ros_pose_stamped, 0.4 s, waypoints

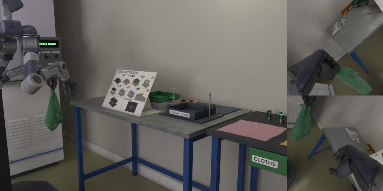R 335 -178 961, 0 0 -100, 87 50 0, 31, tips 15 23 125, 21 70 125, 4 70 125, -12 70 122, -28 72 109. L 374 153 971, 8 -2 -100, -98 16 -9, 0, tips 17 -39 123, 22 -52 126, 4 -46 125, -12 -47 122, -27 -49 109. Base. Camera -542 -1869 1270, 68 72 -17, 72 -69 -1
right_pose: {position: {x: 0.3355, y: -0.1783, z: 0.9611}, orientation: {x: 0.499, y: 0.866, z: 0.000, w: 0.000}}
right_gripper: {position: 0.0310}
right_thumb: {thumb_x: 0.0152, thumb_y: 0.0235, thumb_z: 0.1246}
right_index: {index_x: 0.0209, index_y: 0.0695, index_z: 0.1252}
right_middle: {middle_x: 0.0037, middle_y: 0.0695, middle_z: 0.1254}
right_ring: {ring_x: -0.0124, ring_y: 0.0701, ring_z: 0.1219}
right_little: {little_x: -0.0275, little_y: 0.0721, little_z: 0.1094}
left_pose: {position: {x: 0.3736, y: 0.1528, z: 0.9708}, orientation: {x: -0.646, y: 0.762, z: -0.034, w: 0.026}}
left_gripper: {position: 0.0000}
left_thumb: {thumb_x: 0.0173, thumb_y: -0.0391, thumb_z: 0.1225}
left_index: {index_x: 0.0216, index_y: -0.0515, index_z: 0.1260}
left_middle: {middle_x: 0.0040, middle_y: -0.0463, middle_z: 0.1250}
left_ring: {ring_x: -0.0125, ring_y: -0.0465, ring_z: 0.1220}
left_little: {little_x: -0.0271, little_y: -0.0488, little_z: 0.1092}
base: {forward: 0.0000, left: 0.0000, turn_left: 0.000}

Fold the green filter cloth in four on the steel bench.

right_pose: {position: {x: 0.3374, y: -0.1789, z: 0.9635}, orientation: {x: 0.499, y: 0.867, z: 0.000, w: 0.000}}
right_gripper: {position: 0.0315}
right_thumb: {thumb_x: 0.0154, thumb_y: 0.0235, thumb_z: 0.1247}
right_middle: {middle_x: 0.0038, middle_y: 0.0700, middle_z: 0.1248}
right_ring: {ring_x: -0.0123, ring_y: 0.0697, ring_z: 0.1218}
right_little: {little_x: -0.0280, little_y: 0.0718, little_z: 0.1093}
left_pose: {position: {x: 0.3749, y: 0.1524, z: 0.9775}, orientation: {x: -0.644, y: 0.763, z: -0.038, w: 0.029}}
left_thumb: {thumb_x: 0.0217, thumb_y: -0.0759, thumb_z: 0.1001}
left_index: {index_x: 0.0173, index_y: -0.0235, index_z: 0.1107}
left_middle: {middle_x: 0.0050, middle_y: -0.0341, middle_z: 0.1180}
left_little: {little_x: -0.0270, little_y: -0.0488, little_z: 0.1092}
base: {forward: 0.0001, left: 0.0000, turn_left: 0.000}
